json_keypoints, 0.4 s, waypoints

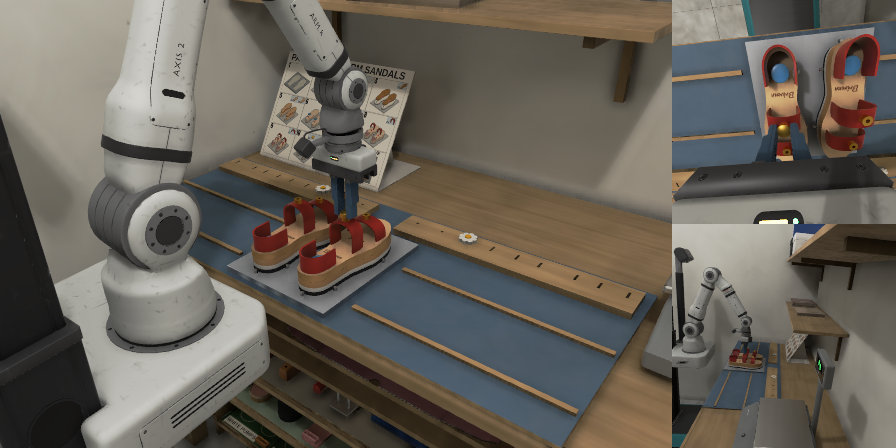R 432 -41 901, 0 -1 -100, 5 100 0, 18. Base. Camera -320 -633 1390, 68 56 -48, 62 -78 -3
{"arm": {"points": [431.7, -40.0, 1021.0, 431.3, -59.3, 901.1, 433.2, -21.9, 900.9]}, "base": [0.0, 0.0, 0.000]}

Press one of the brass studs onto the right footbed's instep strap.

{"arm": {"points": [431.6, -41.0, 1020.8, 430.8, -67.3, 900.8, 433.4, -14.9, 900.8]}, "base": [-0.4, 0.0, 0.001]}
